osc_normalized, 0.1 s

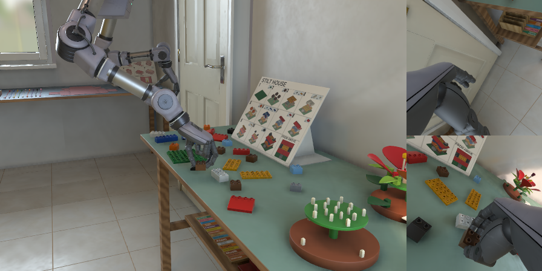R 304 -534 55, 1 0 -100, 99 -14 0, 25, tips 14 27 124, 22 67 125, 5 67 125, -12 41 57, -27 39 53. L 218 359 152, -47 26 -85, -88 -3 48, 96, tips 15 12 123, 26 -105 124, 5 -106 125, -16 -106 122, -39 -101 104. Base. Camera 176 -1581 428, 12 96 -26, 99 -13 0

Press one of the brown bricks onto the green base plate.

[-0.053, 0.139, 0.001, 0.003, -0.002, 0.062, 0.79, 0.000, 0.000, 0.000, 0.000, 0.000, 0.000, 0.000, 0.000, 0.000, 0.000, 0.000, 0.000, 0.000, 0.000, 0.000, 0.000, 0.000, 0.000, 0.000, 0.000, 0.000, -1.00, 0.000, 0.000, 0.000, 0.000, 0.000, 0.000, 0.000, 0.000, 0.000, 0.000, 0.000, 0.000, 0.000, 0.000, 0.000, 0.000, 0.000, 0.000]
